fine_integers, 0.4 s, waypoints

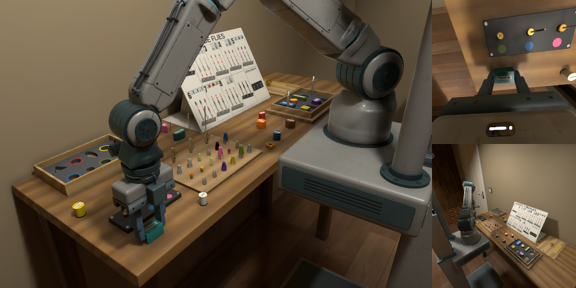R 303 492 26, 0 0 -100, -5 -100 0, 43. Base. Camera -131 835 480, 54 -71 -46, -80 -60 -3
30265,49169,2577,-31388,789,26,4284,0,0,0

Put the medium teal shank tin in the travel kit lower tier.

30653,46586,8172,-31361,923,20,3286,2,0,3
